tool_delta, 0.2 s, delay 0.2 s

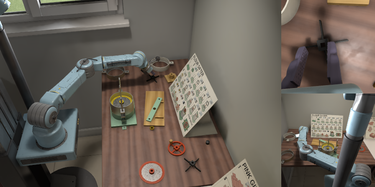R 45 1089 1423, 49 82 29, 51 0 -86, 35. Camera 1153, -2 67 75, 100 4 0

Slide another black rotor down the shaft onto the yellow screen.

R482498526499500501500
